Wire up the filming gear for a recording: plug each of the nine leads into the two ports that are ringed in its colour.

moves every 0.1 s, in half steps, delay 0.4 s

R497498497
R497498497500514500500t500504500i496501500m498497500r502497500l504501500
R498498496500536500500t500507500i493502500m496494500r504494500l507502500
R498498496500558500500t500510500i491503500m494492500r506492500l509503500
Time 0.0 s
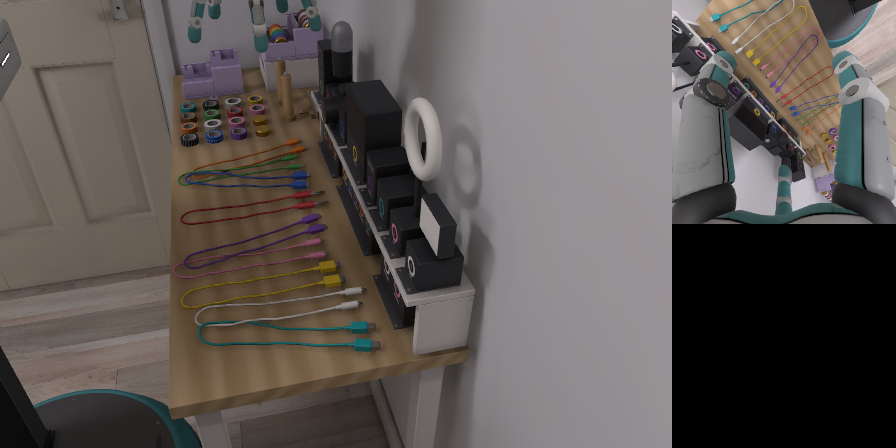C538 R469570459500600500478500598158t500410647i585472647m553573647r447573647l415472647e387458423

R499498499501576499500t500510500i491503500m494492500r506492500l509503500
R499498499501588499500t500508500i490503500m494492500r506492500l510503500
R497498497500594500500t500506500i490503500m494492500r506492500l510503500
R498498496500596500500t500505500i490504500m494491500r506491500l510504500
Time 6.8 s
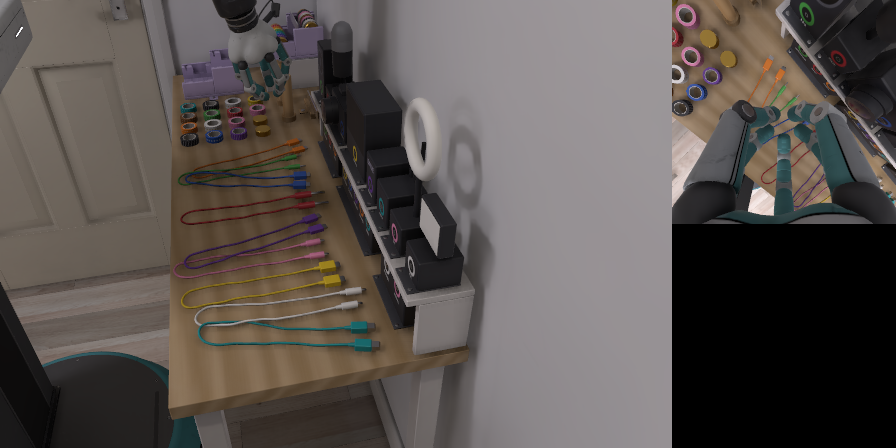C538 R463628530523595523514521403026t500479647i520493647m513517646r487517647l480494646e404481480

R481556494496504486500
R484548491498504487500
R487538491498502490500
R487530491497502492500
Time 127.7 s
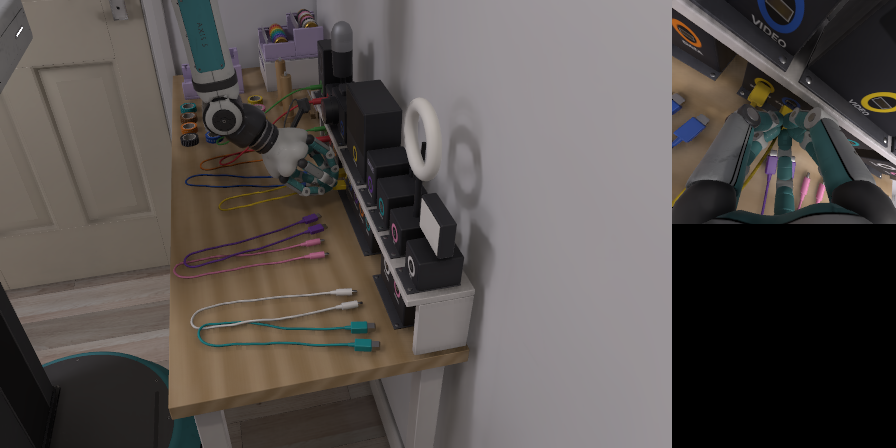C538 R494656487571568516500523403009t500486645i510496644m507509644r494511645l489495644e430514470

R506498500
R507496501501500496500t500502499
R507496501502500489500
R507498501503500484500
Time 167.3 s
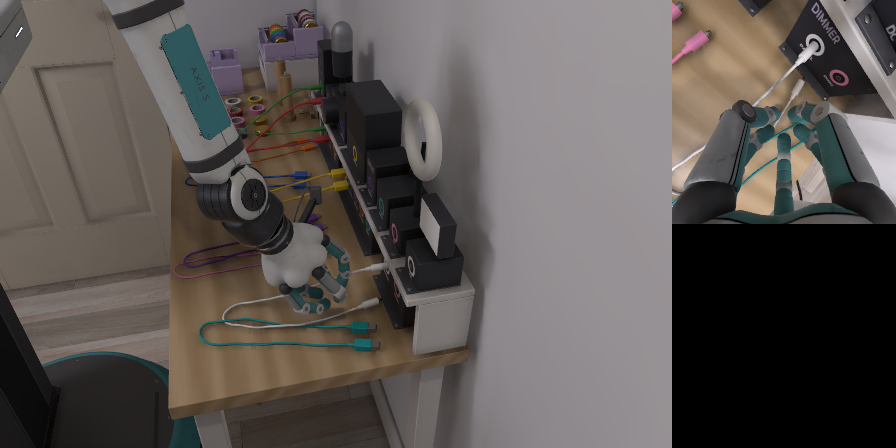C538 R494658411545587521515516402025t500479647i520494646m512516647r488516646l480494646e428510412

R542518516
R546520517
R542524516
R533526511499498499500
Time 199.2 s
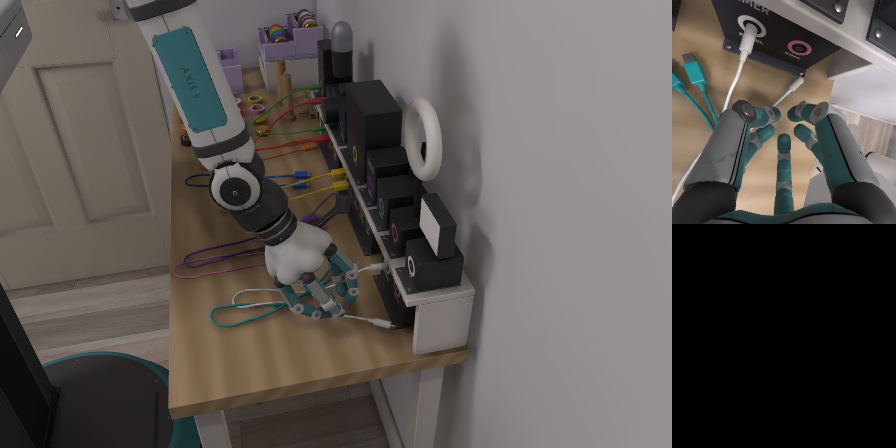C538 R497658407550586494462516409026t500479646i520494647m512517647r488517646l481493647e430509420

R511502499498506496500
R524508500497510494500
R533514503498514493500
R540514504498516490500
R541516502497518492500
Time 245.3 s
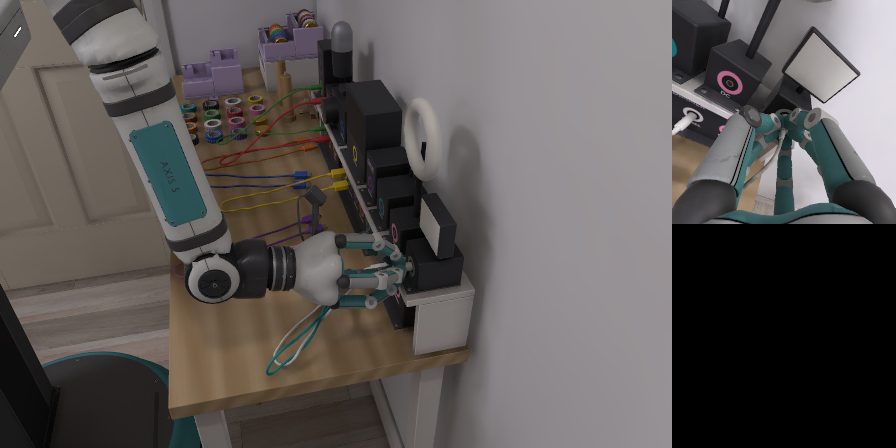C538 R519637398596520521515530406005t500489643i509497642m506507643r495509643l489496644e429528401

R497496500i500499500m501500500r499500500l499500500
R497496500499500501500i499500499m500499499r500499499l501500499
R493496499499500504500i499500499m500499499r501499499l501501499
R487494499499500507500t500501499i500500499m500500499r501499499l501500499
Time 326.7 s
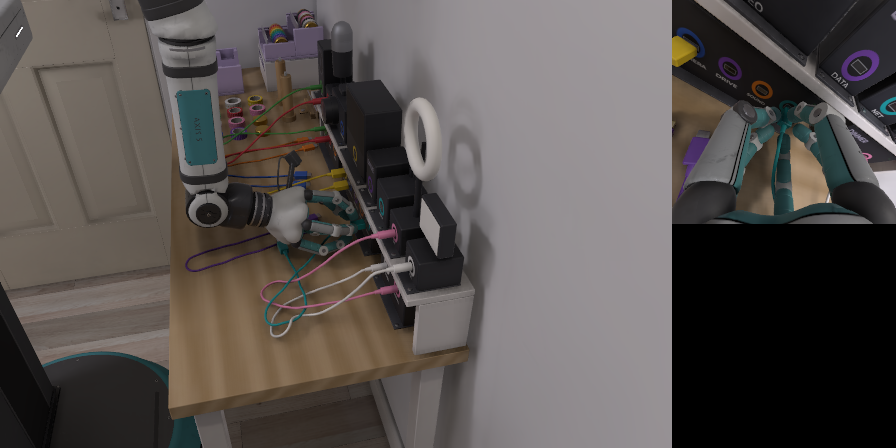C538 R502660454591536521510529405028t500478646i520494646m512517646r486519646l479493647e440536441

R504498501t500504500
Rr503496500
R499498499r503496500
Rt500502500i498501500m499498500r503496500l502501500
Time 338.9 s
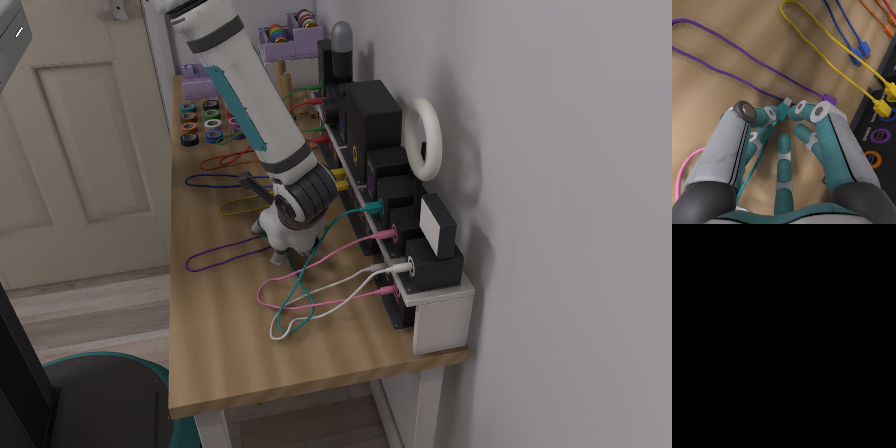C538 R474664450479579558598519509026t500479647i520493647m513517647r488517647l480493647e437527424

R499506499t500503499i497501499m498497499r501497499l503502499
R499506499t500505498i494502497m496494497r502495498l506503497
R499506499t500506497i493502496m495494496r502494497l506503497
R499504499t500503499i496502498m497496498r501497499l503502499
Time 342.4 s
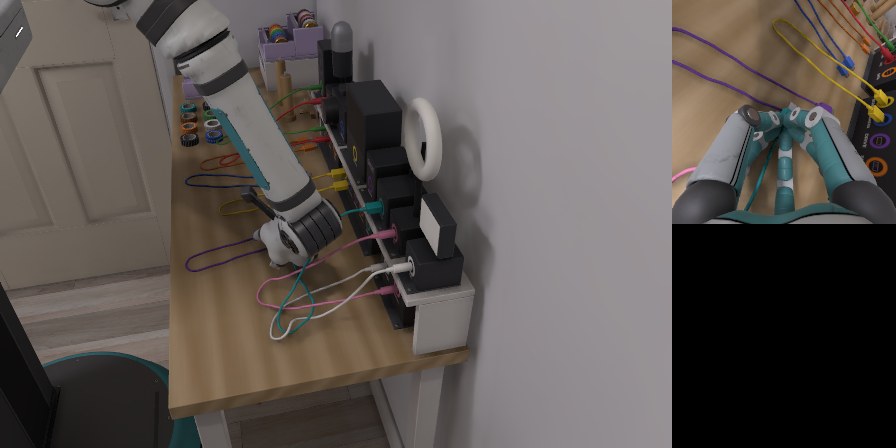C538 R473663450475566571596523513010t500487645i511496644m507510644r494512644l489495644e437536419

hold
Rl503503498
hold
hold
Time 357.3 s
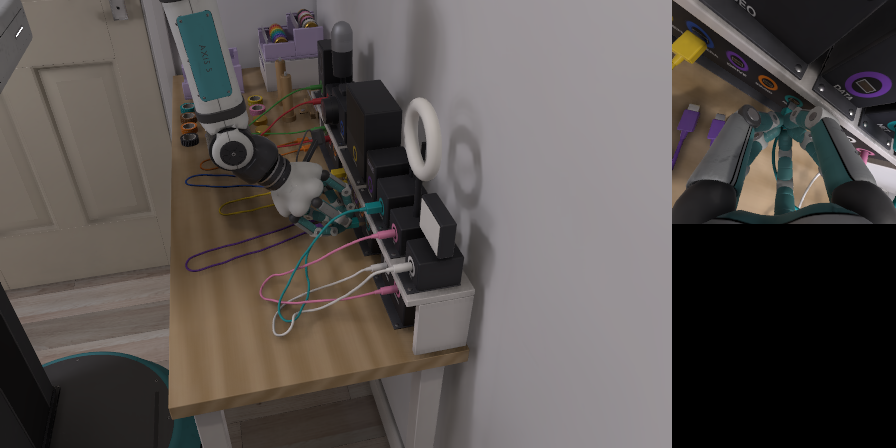C538 R500656454568572516500521402010t500487645i511496644m507510644r494512645l489495644e435512444

R504498501501500499500
R504496501503500494500
R503494500502500491500t500501500i500501500r500496499l502502499
R506496500504500487500i501500500m499499500r500497499l502502499
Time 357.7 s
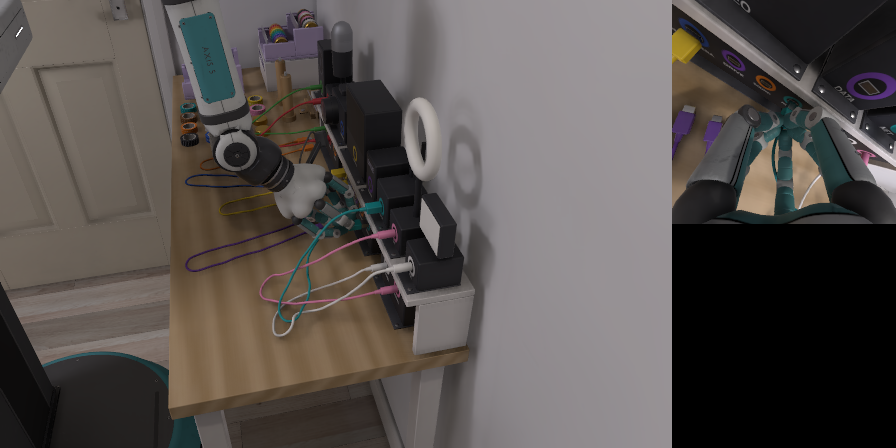C538 R501657454568572516500521402010t500487645i511496644m507510644r494512645l489495644e435513443

R506498500505500483500i499500500l503502499
R506498500505500480500t500502499i498501499m498498499r502495498l505502498
R506498500504500477500t500503499m498497498r503495497
R503498500506500476500i498501499
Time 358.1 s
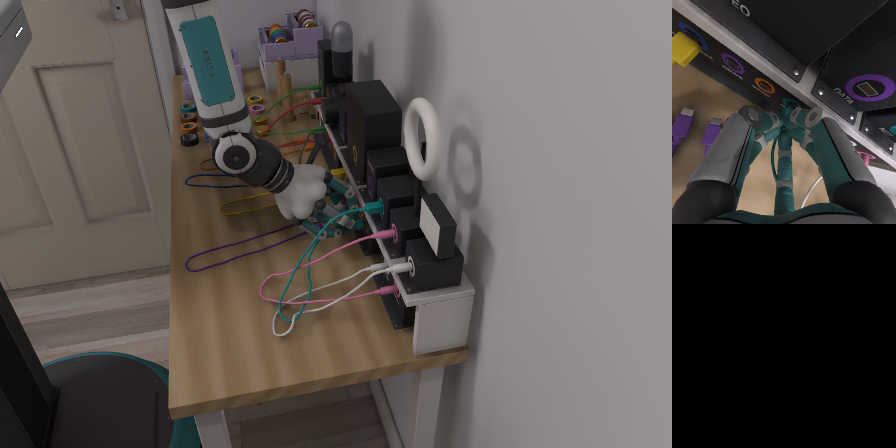C538 R502657454571569517501523403010t500487645i511496644m507510644r493512645l488495645e436515443

R503498500504500477500i498501499r503495497l506503497
R504498501503500484500
Rr503494498
hold
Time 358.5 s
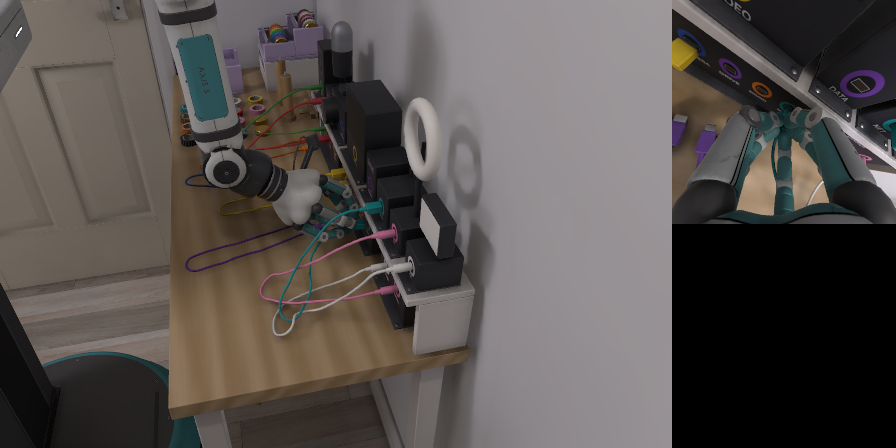C538 R502657454580557519505525403009t500488645i511496644m507509644r493512645l488495645e437521442

hold
Ri497501499
hold
Rt500503499
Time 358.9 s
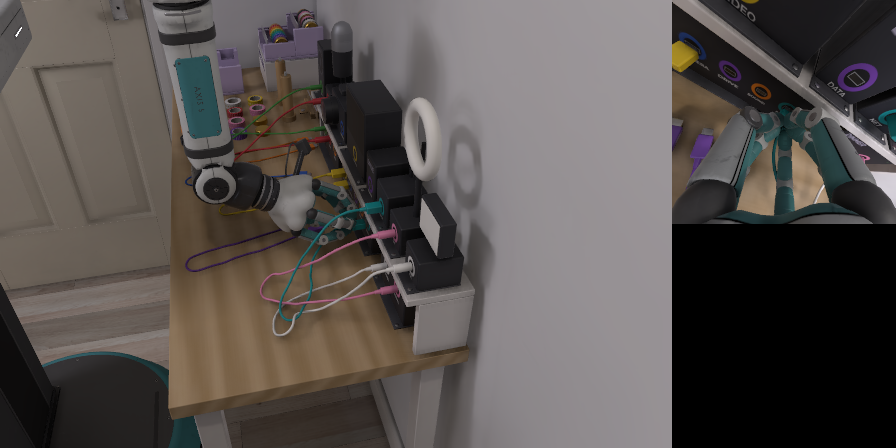C538 R502657454584551520507527404008t500488645i511497644m507509644r493512645l488496645e438524442

hold
Rm498497499l506503497
Rm498497498r503494497
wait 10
R507494501
R510494501501500493500
R511494502504500487500
R516494503503500484500
R519496503503500484500
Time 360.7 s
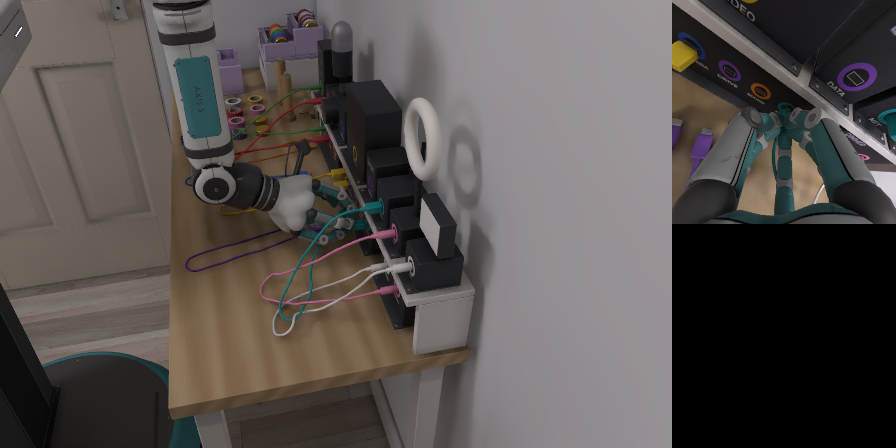C538 R502657454584551520506527404008t500488645i510497644m507509644r493511646l488495645e438524442

R519496503502500489500
R520494505
R523494504
R527494506
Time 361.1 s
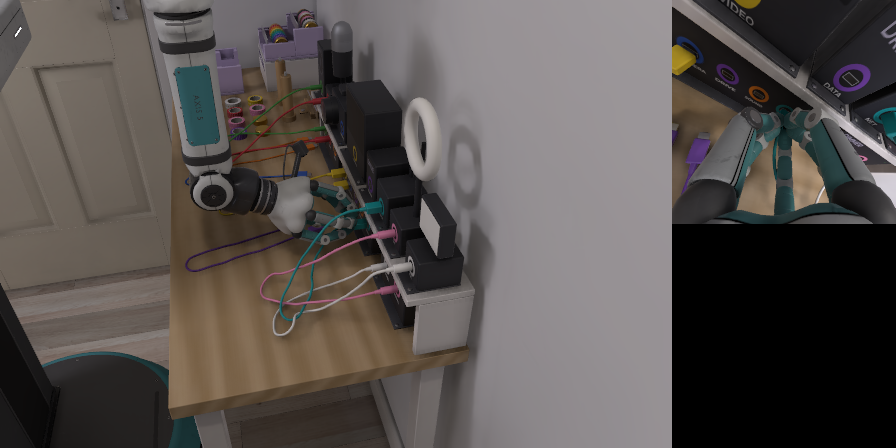C538 R503656454587544520508528404008t500488645i510497644m507509644r494511646l488495646e439527442

hold
hold
hold
hold
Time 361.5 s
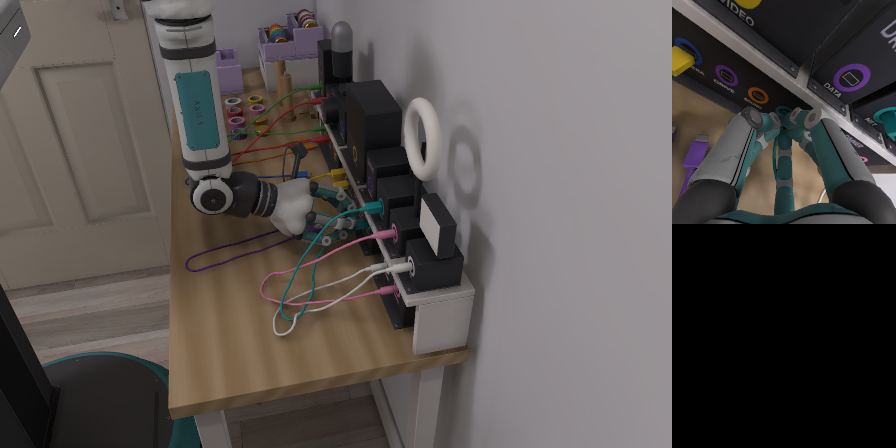C538 R503657455588543520508528404008t500488645i510497644m507509644r494511645l489495645e439529442

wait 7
R526494504
R513494501t500502499i498501499m498498499r502495498l505503498
R501494499t500499500i501500501m500500501r500498500l501501500
R499494499t500493501i507498502m504506502r496504501l495499501
R496496499t500491501i509497502m506507502r495506501l492498501
R489496498r494506501l491498501
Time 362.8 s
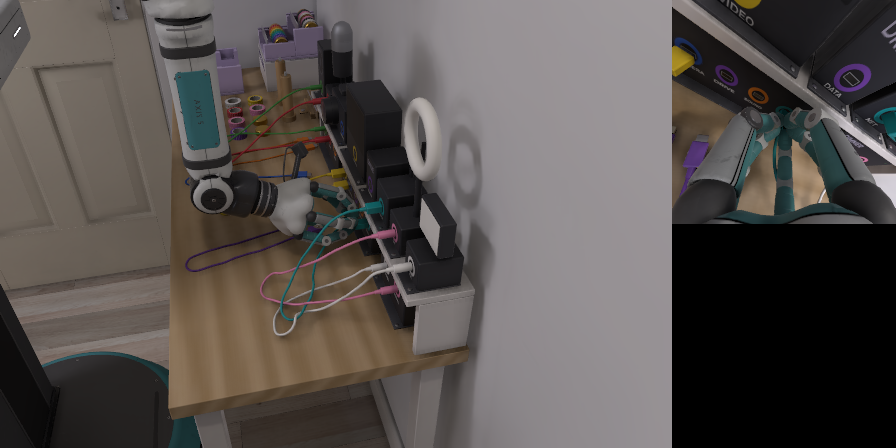C538 R503657455588543520508528404008t500488645i510497644m507509644r493511645l488495645e439529442

R480494495l494499501
R471484493m501502500r498501500l498500500
R463480491500498500500
R451484488496492510500
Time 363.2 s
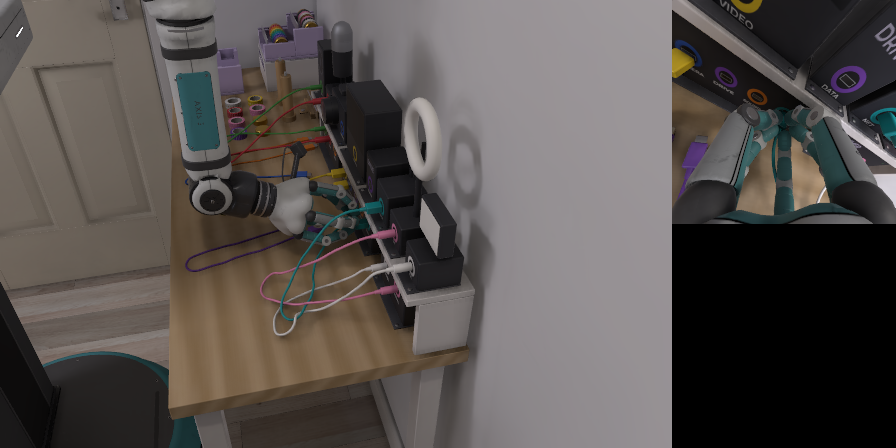C538 R503656454589541521509528404021t500481646i517495646m511514646r490515646l483494646e439529441

R445490486493488520500
R441494485490484523500
R440496486490484526500r501500500
R439498493490484526500
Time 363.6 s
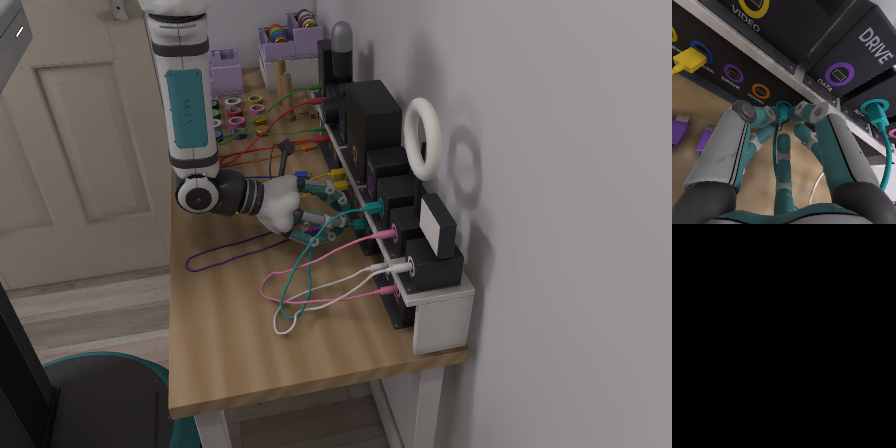C538 R496653453588542522510528405026t500479647i520494646m512517646r487517646l480494647e438524438

R442502504490484526500
R454508524490484526500
R470514540491484525500
R484516545491486522500
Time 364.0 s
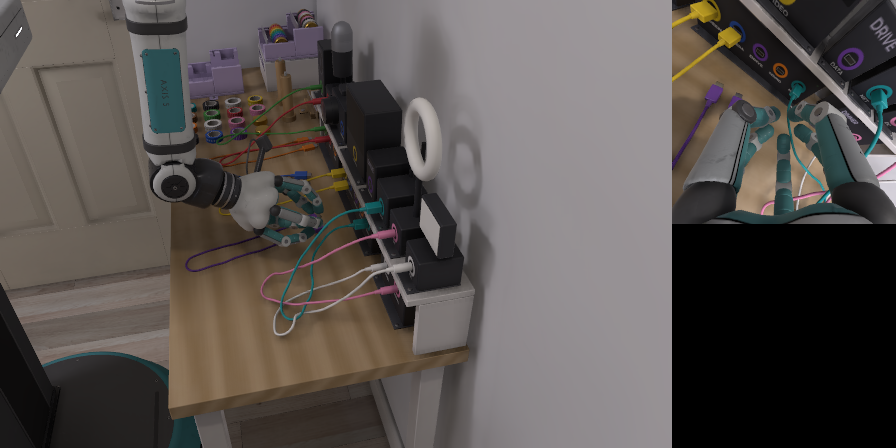C538 R484653450578557527515524404026t500479647i520494647m512517646r487517646l480494647e435515433

R494512540492488517500
R498506523495492512500
R497500506
hold
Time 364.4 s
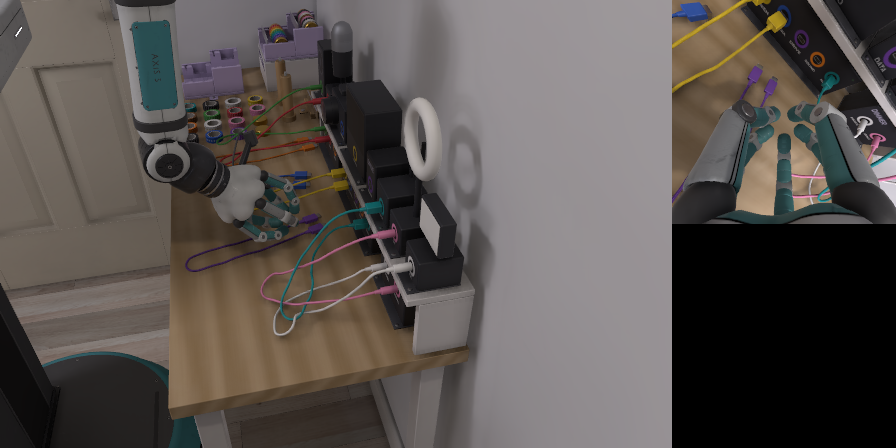C538 R473656456560574530524520405026t500479647i520494647m512517646r488517646l480494647e433508438

hold
hold
R513506506
R528514514
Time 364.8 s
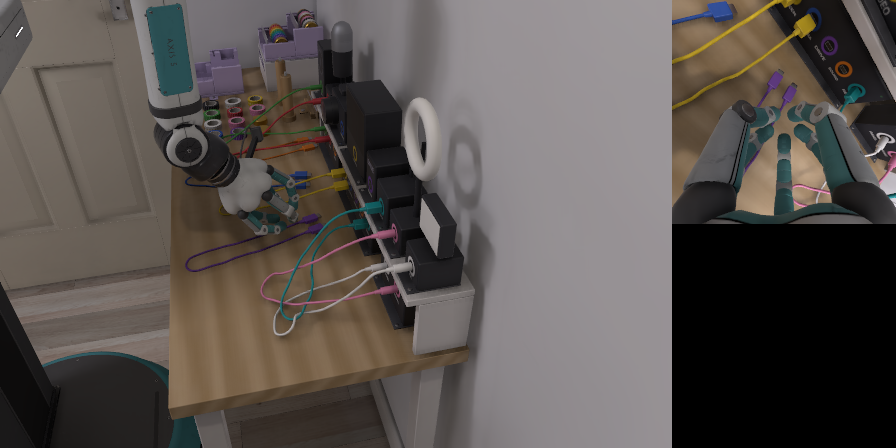C538 R473657461553579531527518405026t500479647i520494647m512517646r488517646l480494647e433506441

R534520519
R538522521503500500500
R532526518
R525526514
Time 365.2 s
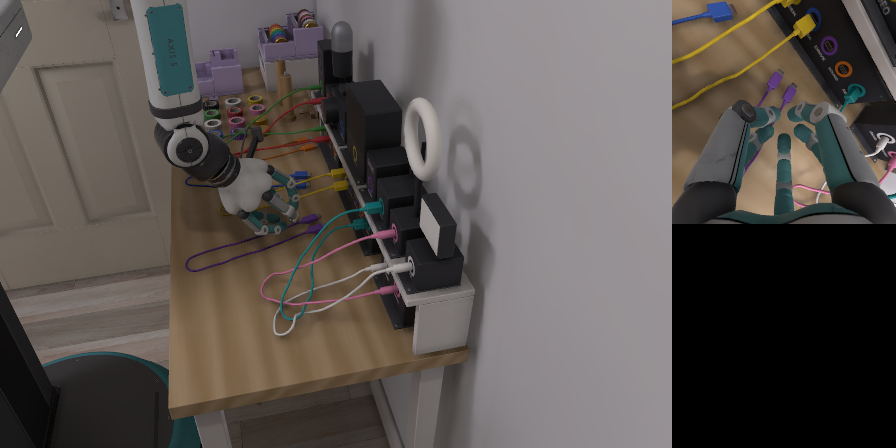C538 R474658461553579531527519405026t500479647i520494647m512517646r488517646l480494647e433507442

R516524509
R510520504
R504512501
R499508499t500502500i499500500m499499500r501499500l502500500
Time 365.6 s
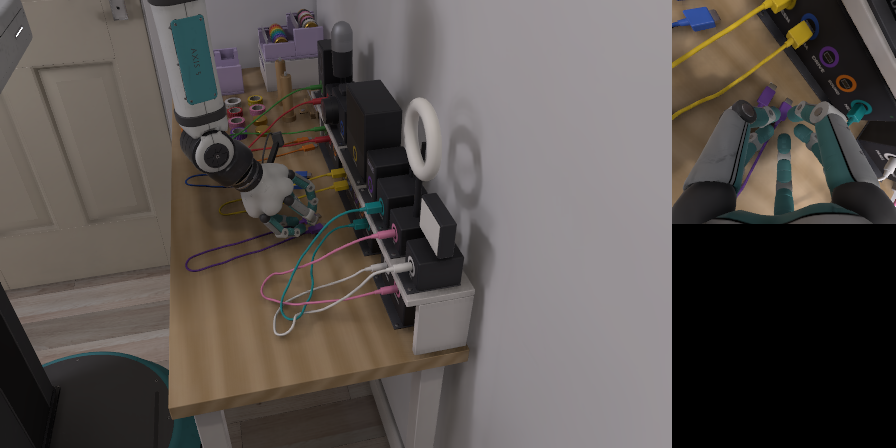C538 R482664466553579532527520406026t500479647i520494647m512517646r488517646l480494647e436515446

R497506497t500502499i497501499m498497499r501498499l502501499
R497506497t500505498i493502497m496494497r502495498l504502498
R499506499t500505497i492503496m495494496r502494497l505503497
R497504497t500503499i496501498m497497498r500497499l502502499
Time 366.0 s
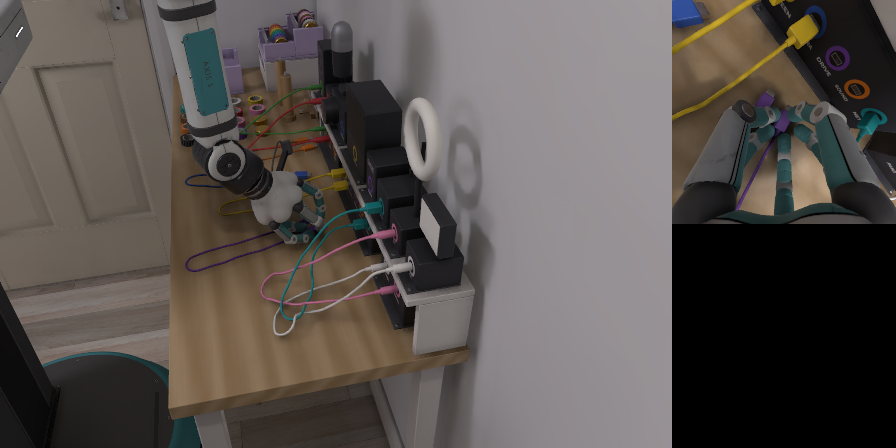C538 R485668467553579532527520406025t500479647i520494647m512517646r489517646l481493646e437518446

R494504497t500502500i497501499m498498499r500498500l502502500
Rt500501500m499498499r500498500l501502500
Rt500502499i498501499m498498499r499498500l501502500
R497502497t500502499i498501499m498498499r499497500
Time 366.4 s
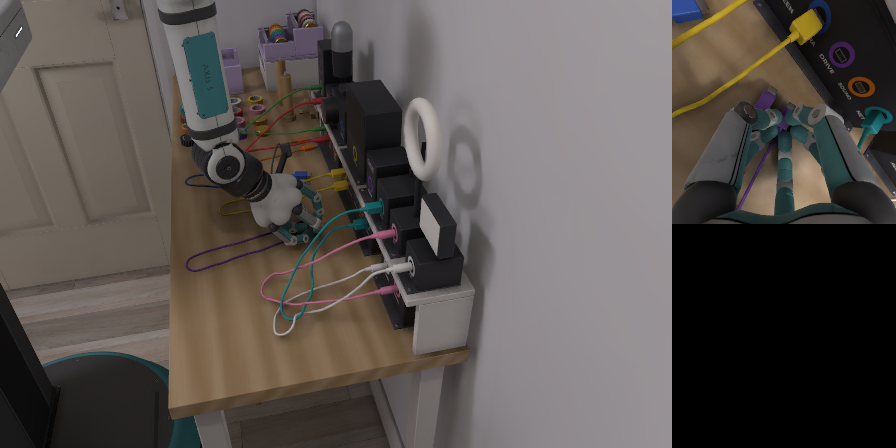C538 R484669467553579532527520406013t500484644i513496644m508512644r493512643l487494643e437519446

Rm498498499
hold
Rt500501500i499500500r499498500
hold
hold
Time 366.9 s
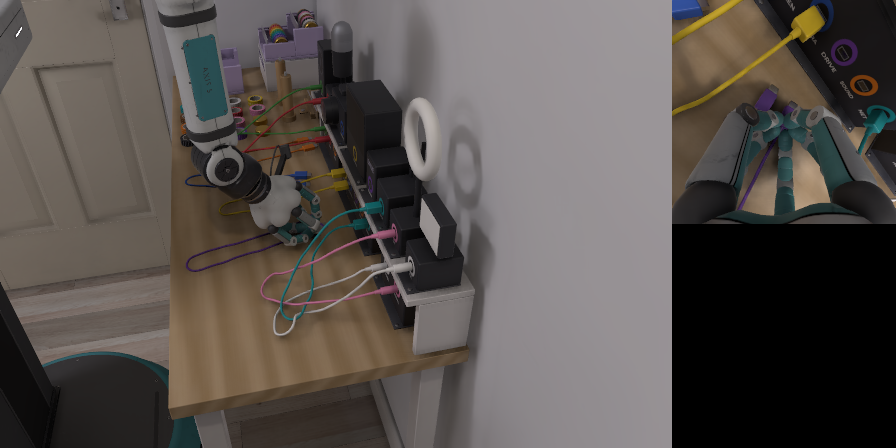C538 R484670467553578532527520406010t500486645i511496643m508510644r495510643l490494643e437520446

Rt500502499l500503500
R496502499503500494500
R496500499505500491500
R497498497507500490500i498501499
R497496497508500488500
R497496497505500491500
hold
Rl501502499
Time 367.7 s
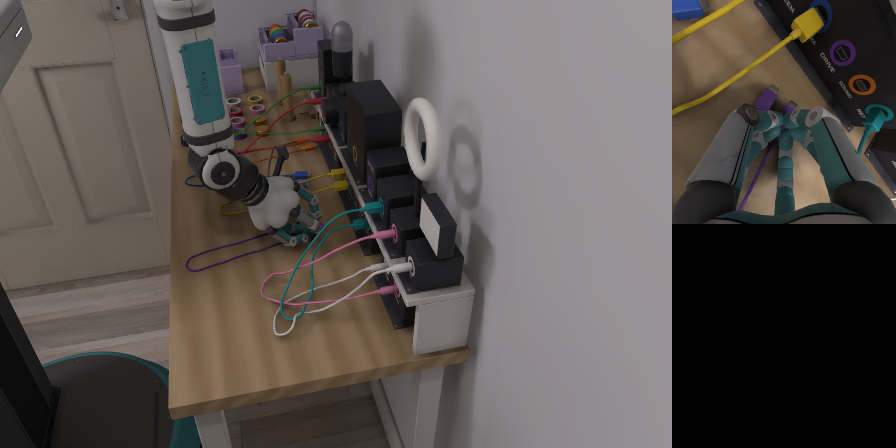C538 R484670467556575533528521406010t500486645i511496643m508510644r495510643l490494643e438522445

R499498499
hold
Ri499501500
R497496500
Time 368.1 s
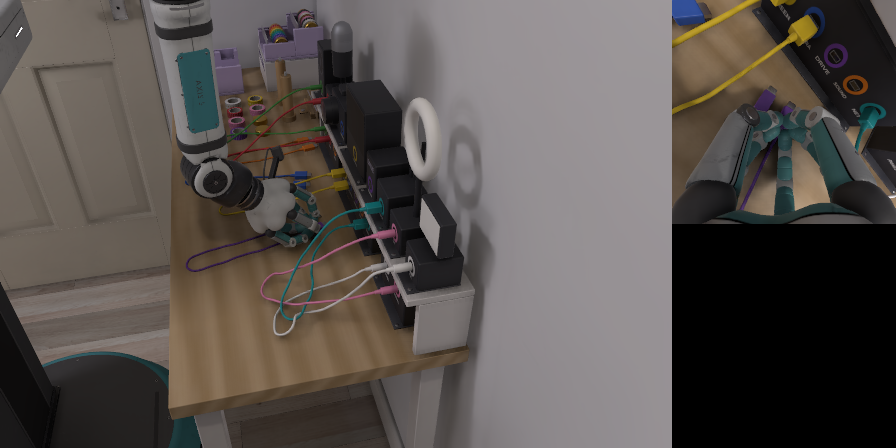C538 R484669467560572536529522407010t500486644i510496643m508510644r494511644l489495644e438523444

R497490500
R499486499
R499482499m498498499l502502499
R500478500499500499500t500502499i498501499m498497499r501497498
R500476500
R499476499i499501499m498498499r500497499
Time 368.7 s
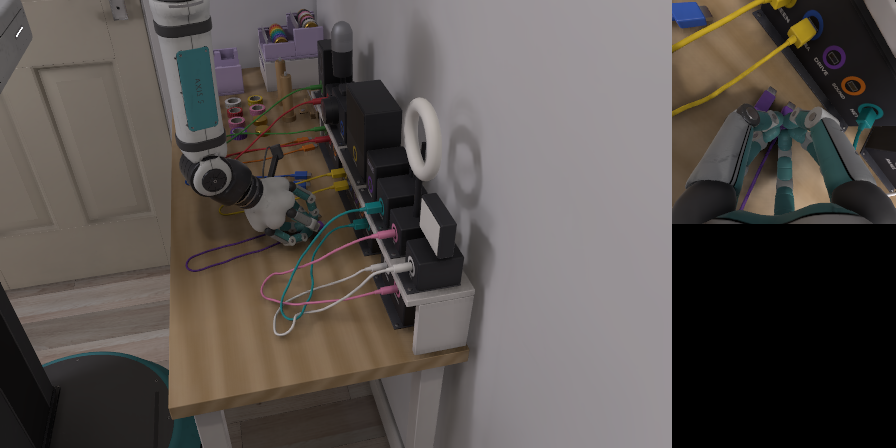C538 R483668467560572536529522407010t500486644i510496644m508510644r494511644l489495644e437521444

R499480499
hold
Rt500502499i498501499m498497498r501497498
hold
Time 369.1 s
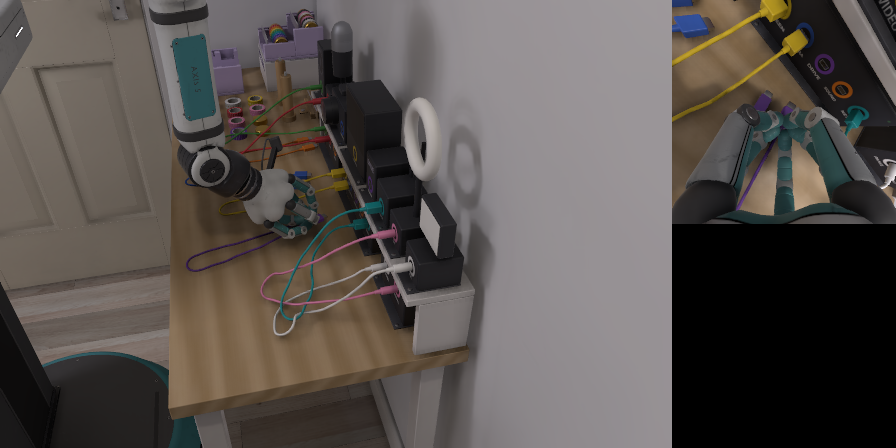C538 R484663467560572535529521407010t500486644i510496643m507510644r494511644l489495644e436517444

hold
hold
R507490495500508500500m498498499l503503499
R517480491501518499500
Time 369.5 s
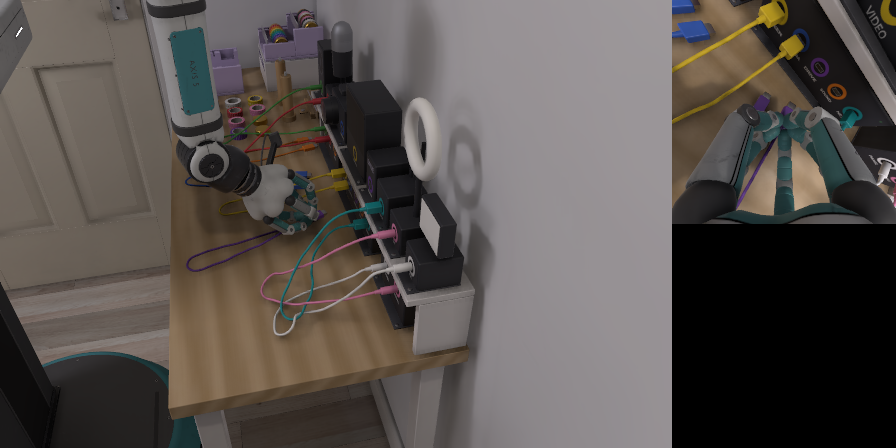C538 R483662467560572535529521407009t500486644i510496643m507510644r494510644l489495644e436516444

R524476492503524497500
R528478493501526496500
R534484495501526496500
R535490500501526496500
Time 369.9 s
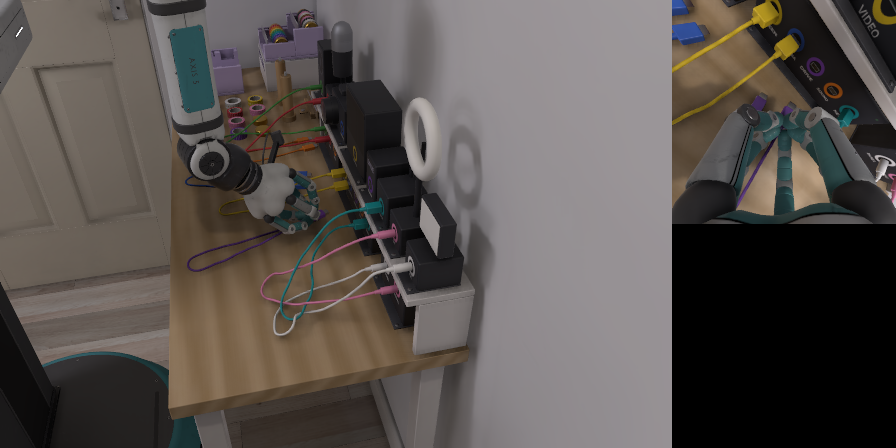C538 R486660466563571531523522405009t500486644i510496643m507510644r494511644l489495644e435514445

R530496503501520499500
R523500504500510500500
hold
R501498499
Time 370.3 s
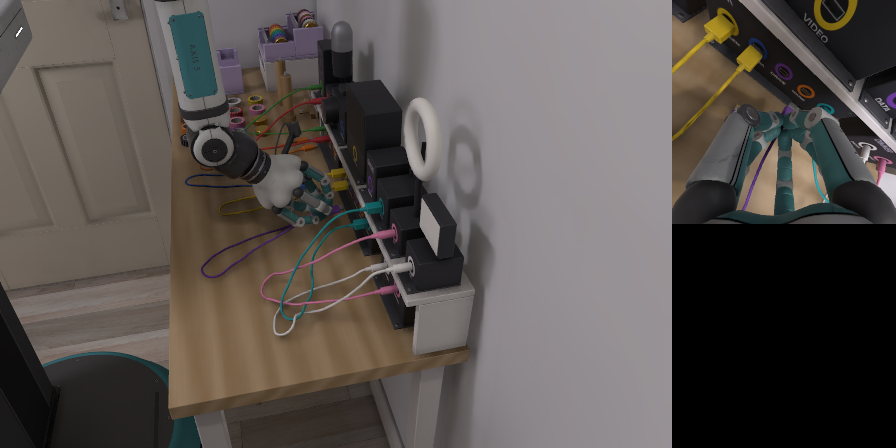C538 R493657465570569519504523403010t500486644i510496643m507510644r494511644l489495644e435513451

hold
hold
hold
R504502498
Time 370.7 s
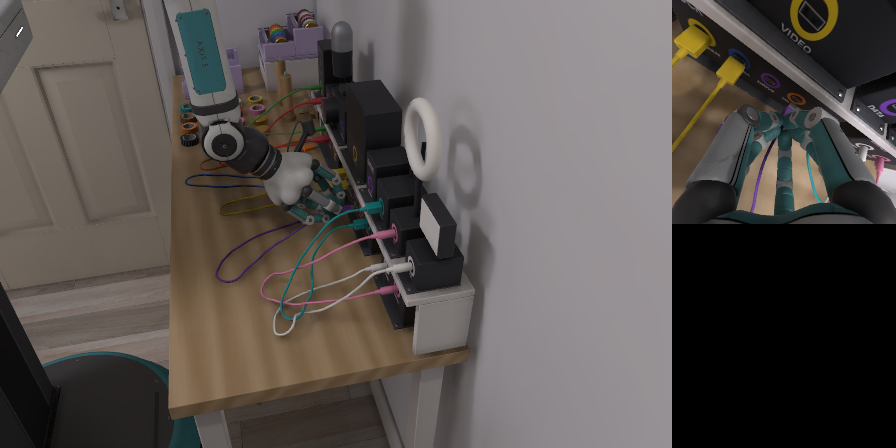C538 R496657465570569516500523403010t500486644i510496643m507510644r494511644l489495644e435513453

R510504498500498497500
R510504498
R506502497
R504500498
hold
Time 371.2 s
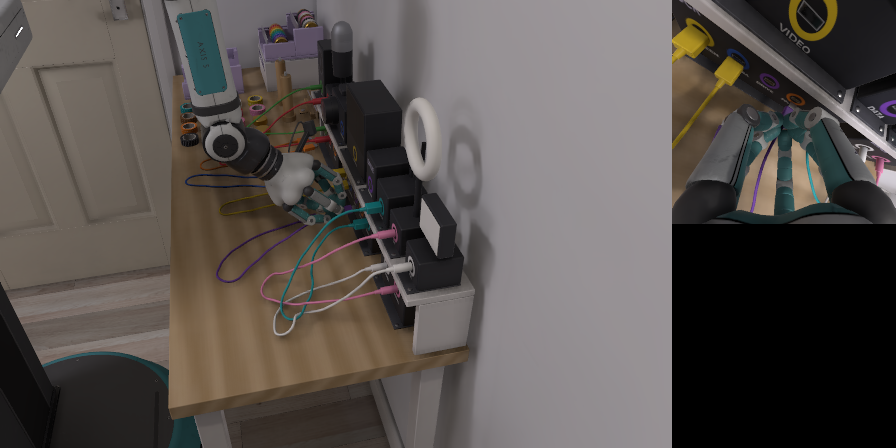C538 R498658465571569516501522403010t500486644i510496643m507510644r494511644l489495644e435514452

R501500499
R501500499
R504500498
R506498500
